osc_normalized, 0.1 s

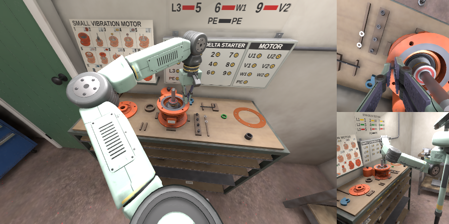R 707 -10 153, 1 -1 -100, -38 92 -1, 7. Base. Head 9 43. Camera 238 13 492, 72 11 -68, 15 -99 0

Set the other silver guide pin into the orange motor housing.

[0.000, 0.000, 0.000, 0.000, 0.000, 0.000, 0.72, 0.000, 0.000, 0.000, 0.000, 0.000]
